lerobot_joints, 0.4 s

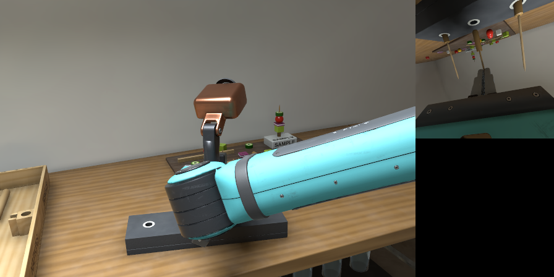R joints -70 -7 118 -80 76 109, 448 433 138, 95 -18 -25, 18 98 0, 3. Base. Camera -182 475 419, 95 -3 -32, -4 -100 -5
{"j1.pos": -69.8, "j2.pos": -6.7, "j3.pos": 118.2, "j4.pos": -79.5, "j5.pos": 75.9, "j6.pos": 109.0, "grip.pos": 3, "forward.pos": 0.0, "left.pos": 0.0, "turn_left.pos": 0.0}

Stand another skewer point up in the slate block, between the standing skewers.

{"j1.pos": -70.0, "j2.pos": -6.4, "j3.pos": 118.6, "j4.pos": -79.7, "j5.pos": 76.1, "j6.pos": 109.8, "grip.pos": 6, "forward.pos": 0.0, "left.pos": 0.0, "turn_left.pos": 0.0}
